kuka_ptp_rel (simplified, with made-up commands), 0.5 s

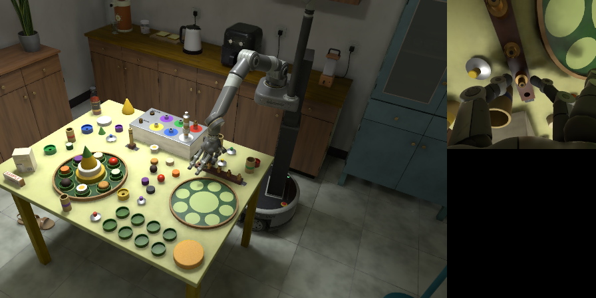R joints -65 60 7 73 -23 51 2, 304 639 899, 3 5 -100, 49 87 6, 36, tips 0 -31 175, 30 125 157, 0 28 177, -30 125 157. Torso joints 871. Base. Camera -55 2080 2133, 16 -78 -60, -96 -25 8

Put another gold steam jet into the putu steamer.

PTP_REL {A1 -0.03, A2 0.61, A3 -0.04, A4 -0.11, A5 0.07, A6 -0.58, A7 0.24}
GRIP(19.6)
SET_thumb({thumb_x 0.0, thumb_y 7.2, thumb_z 0.6})
SET_middle({middle_x 0.0, middle_y -7.4, middle_z 0.8})
